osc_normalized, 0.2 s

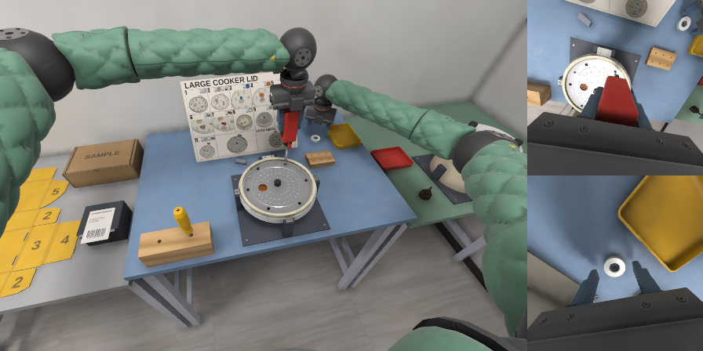R 910 -378 38, 0 0 -100, -52 -86 0, 60. L 698 -188 258, 1 0 -100, 5 -100 0, 42. Base. Head -10 48. Camera 144 -18 683, 66 -11 -75, -17 -99 0

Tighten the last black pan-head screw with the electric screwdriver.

[0.000, 0.000, 0.000, 0.000, 0.000, 0.000, -0.09, 0.000, 0.000, 0.000, 0.000, 0.000, 0.000, 0.42, 0.000, 0.000, 0.000, 0.000, 0.000]
